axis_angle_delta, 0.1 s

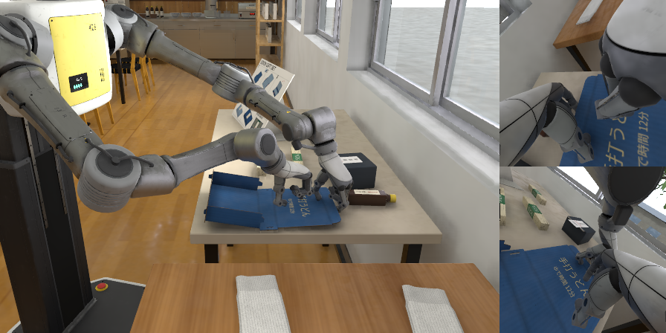R 687 29 46, 5 11 -99, 71 70 11, 23, tips 15 24 122, 17 78 123, 7 47 80, -11 44 72. L 770 101 11, -22 12 -97, -85 47 25, 25, tips 15 -22 123, 17 -78 124, 7 -47 80, -11 -43 71. Base. Camera 840 -989 573, -24 89 -39, 97 26 0

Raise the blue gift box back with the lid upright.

right position: 1.2 0.5 -1.2; rotation: -0.95 0.25 0.20 5.1; thumb: 0.0 0.0 0.0; index: 0.0 0.0 0.0; middle: 0.0 0.0 0.0; ring: 0.0 0.0 0.0
left position: 0.0 0.0 0.0; rotation: -0.43 -0.89 -0.15 0.2; gripper: 2.3; thumb: 0.0 -0.2 -0.1; index: 0.0 0.0 -0.1; middle: 0.0 0.0 0.0; ring: 0.0 0.0 0.0
base: 0.0 0.0 0.0
